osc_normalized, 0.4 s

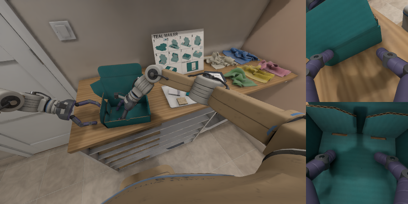R 454 74 17, 3 68 -74, 100 -5 0, 61, tips 0 -42 146, 0 35 145. L 447 167 60, -14 -85 -52, -87 36 -35, 69, tips 0 39 146, 0 -46 147. Base. Camera 98 -21 482, 63 -19 -76, -28 -96 0

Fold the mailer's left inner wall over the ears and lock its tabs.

[0.001, -0.002, 0.000, 0.000, 0.000, 0.000, -0.24, 0.000, 0.000, 0.000, 0.000, 0.000, 0.000, 0.033, -0.057, -0.009, 0.164, 0.049, -0.236, 0.01, 0.000, 0.000, 0.000, 0.000, 0.032, -0.002, 0.000, 0.000, 0.000]
